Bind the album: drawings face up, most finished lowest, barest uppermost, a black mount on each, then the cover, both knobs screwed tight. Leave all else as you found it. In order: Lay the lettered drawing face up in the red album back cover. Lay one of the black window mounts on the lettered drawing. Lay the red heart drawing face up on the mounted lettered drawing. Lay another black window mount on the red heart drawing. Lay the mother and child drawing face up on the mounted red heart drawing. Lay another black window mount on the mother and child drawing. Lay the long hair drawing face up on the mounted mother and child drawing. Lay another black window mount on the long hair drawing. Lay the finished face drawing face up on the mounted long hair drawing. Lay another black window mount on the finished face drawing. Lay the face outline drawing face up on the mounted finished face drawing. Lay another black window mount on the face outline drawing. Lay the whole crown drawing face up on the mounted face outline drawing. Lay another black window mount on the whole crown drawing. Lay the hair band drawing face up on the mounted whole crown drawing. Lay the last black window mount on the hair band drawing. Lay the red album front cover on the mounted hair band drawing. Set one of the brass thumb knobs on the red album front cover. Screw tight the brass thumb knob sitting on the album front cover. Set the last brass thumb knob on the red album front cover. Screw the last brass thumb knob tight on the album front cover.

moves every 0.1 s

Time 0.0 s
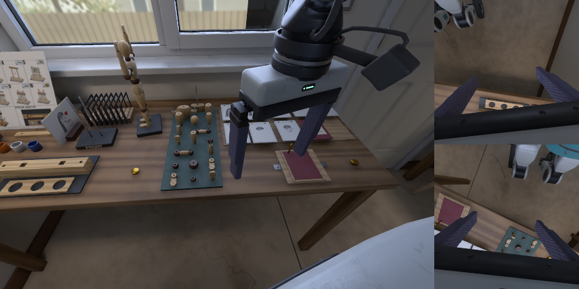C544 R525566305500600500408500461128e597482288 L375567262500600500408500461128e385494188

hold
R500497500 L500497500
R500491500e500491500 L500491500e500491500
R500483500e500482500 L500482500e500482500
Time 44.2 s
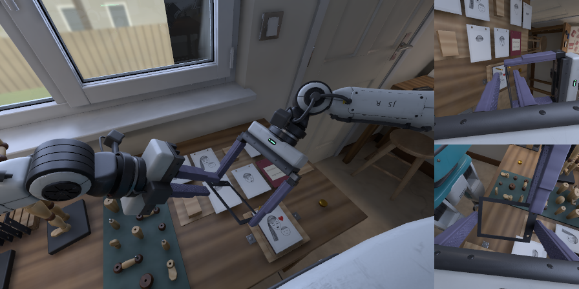C544 R510597302446574461442500581123e616540301 L498590308566567535554426539029e387547249

R521519506503502492500 L487490495499498500500
R533528506506503484500 L470483492497491499500
R543533503509504476500 L454477491495483498500
R545532501510505472500 L447477490493478498500
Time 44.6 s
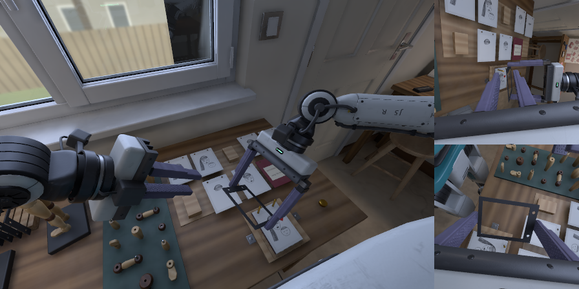C544 R520606304458585467445505583123e618540298 L488585306563567539549426546029e380543238

R545530501510506472500 L446479492492475498500
R541527501510505474500e491499510 L447480494492474497500
R535523500508504477500 L448481493492473497500
R525518501506503484500 L449481493491473498500
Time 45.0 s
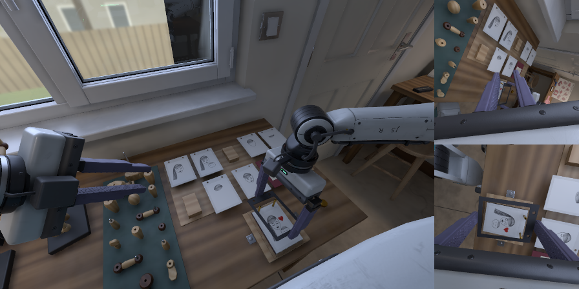C544 R541620304497599485456512589123e616540301 L462574302546570554520432570029e372537219

R515515500504502491500 L451480493491474498500e495482471
R507510499502501496500 L457481494492476498500
R502505499 L463484495493480498500
L476490497496487499500
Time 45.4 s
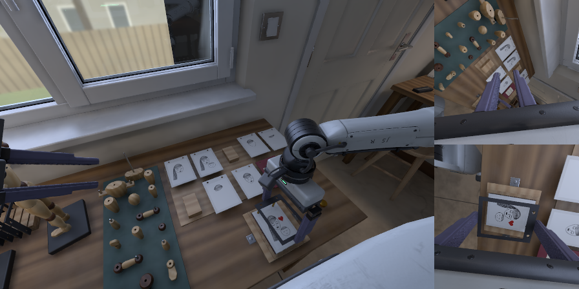C544 R545625304505599488459513591123e614542303 L443567299528576559491441580029e371531209

L488494499498493500500
L495498500499497500500
hold
hold
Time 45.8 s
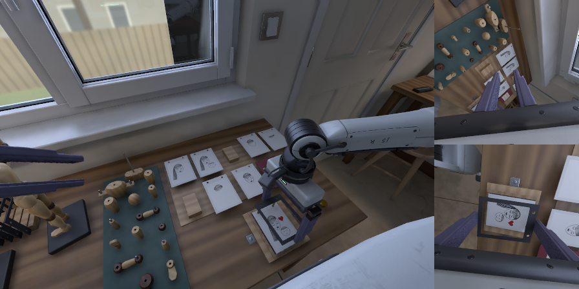C544 R545625304505599488459513590123e614542303 L440565298525577559485442580029e371531207

hold
R500502500
R500504500
R499507500
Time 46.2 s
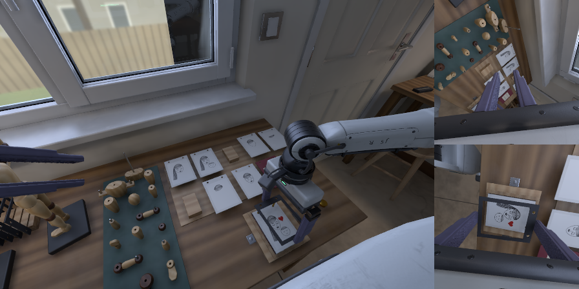C544 R545626304505599488459513590123e614542303 L440565298525577559486442580029e371531208

R499509501
R500507500
R501503500
R501502499
